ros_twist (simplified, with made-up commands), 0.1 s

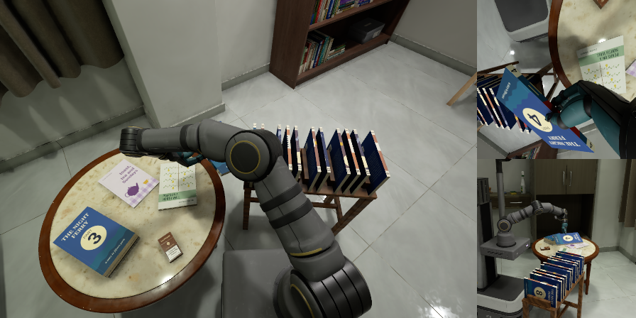R 461 239 683, 50 -85 -17, -9 15 -98, 6, tips 13 29 104, 20 47 106, 4 47 105. Base. Camera 14 154 1235, 60 -3 -80, -5 -100 0

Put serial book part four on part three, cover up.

twist: {linear: {x: 0.000, y: 0.000, z: 0.000}, angular: {x: 0.00, y: 0.00, z: 0.00}}
gripper: {position: 0.000}
thumb: {thumb_x: 0.000, thumb_y: 0.000, thumb_z: 0.000}
index: {index_x: 0.000, index_y: 0.000, index_z: 0.000}
middle: {middle_x: 0.000, middle_y: 0.000, middle_z: 0.000}
cmd_vel: {linear: {x: -0.015, y: 0.106}, angular: {z: 0.26}}
